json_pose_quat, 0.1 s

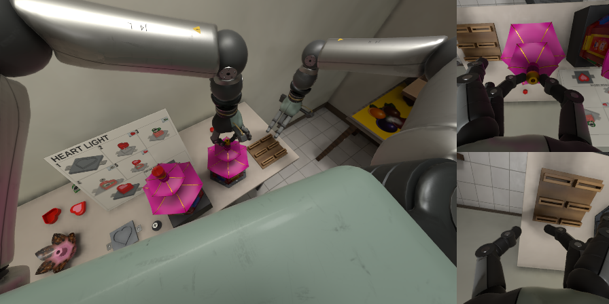R 485 -442 926, 0 0 -100, -44 90 0, 38, tips 0 -29 144, 23 103 129, 0 27 146, -23 100 132. L 410 -128 1033, -1 0 -100, -11 99 0, 19, tips 0 19 145, 23 -79 144, 0 -18 146, -23 -77 145. Base. Head -20 60. Camera 118 -26 1490, 47 -17 -87, -34 -94 0
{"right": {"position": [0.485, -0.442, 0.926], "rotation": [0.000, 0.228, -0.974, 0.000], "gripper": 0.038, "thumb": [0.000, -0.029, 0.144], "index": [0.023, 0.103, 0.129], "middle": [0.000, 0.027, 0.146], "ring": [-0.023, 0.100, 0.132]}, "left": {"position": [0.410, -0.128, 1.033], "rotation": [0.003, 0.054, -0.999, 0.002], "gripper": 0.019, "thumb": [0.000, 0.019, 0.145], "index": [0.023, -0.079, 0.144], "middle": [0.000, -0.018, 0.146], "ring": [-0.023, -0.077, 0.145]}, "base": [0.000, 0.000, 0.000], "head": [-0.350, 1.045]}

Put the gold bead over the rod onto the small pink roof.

{"right": {"position": [0.484, -0.442, 0.926], "middle": [0.000, 0.028, 0.146], "ring": [-0.023, 0.104, 0.128]}, "left": {"position": [0.409, -0.129, 1.027], "gripper": 0.004, "thumb": [0.000, 0.006, 0.140], "index": [0.023, -0.078, 0.145], "middle": [0.000, 0.001, 0.139], "ring": [-0.023, -0.078, 0.145]}}
